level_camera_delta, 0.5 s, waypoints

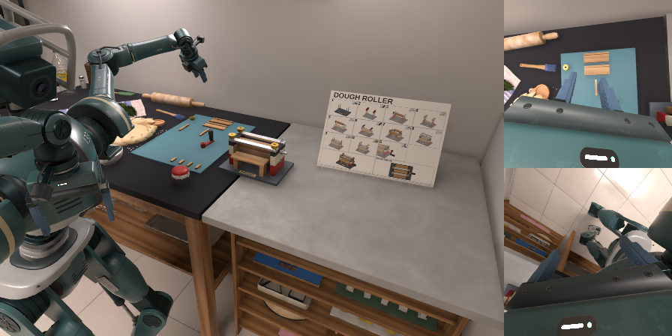R -353 440 507, 0 100 0, -93 -1 -38, 110. L -224 402 1410, 17 83 53, 74 24 -63, 42. Base. Camera 1573, 0 52 85, 100 0 0

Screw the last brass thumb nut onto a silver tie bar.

R500500500 L423509598507464468500 B500500500
